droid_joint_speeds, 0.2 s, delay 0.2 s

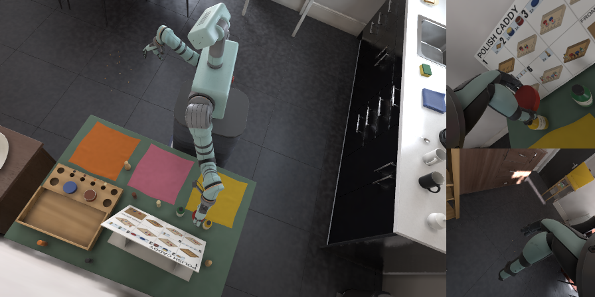R joints 10 13 2 131 65 -138 62, 378 -252 921, -16 0 -99, 99 0 -16, 81, tips 13 -10 103, 18 89 104, 3 90 105. L joints -11 10 110 131 79 -137 43, -75 600 975, 0 0 -100, -10 -100 0, 50, tips 13 -7 105, 19 -69 105, 4 -69 105. Torso joints 297. Base. Camera 4 854 2214, -9 -44 -89, -97 -17 19

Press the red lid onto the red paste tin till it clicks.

[0.00, 0.00, 0.00, 0.00, 0.00, 0.01, 0.00, 0.00, 0.000, 0.000, 0.000, 0.000, 0.000, 0.000, 0.000, 0.000, 0.000, 0.27, 0.00, -0.50, 0.21, -0.17, -0.18, 0.24, 0.56, 0.000, 0.000, 0.000, 0.000, 0.000, 0.000, 0.000, 0.000, 0.000, 0.001, 0.000, 0.000, 0.00]
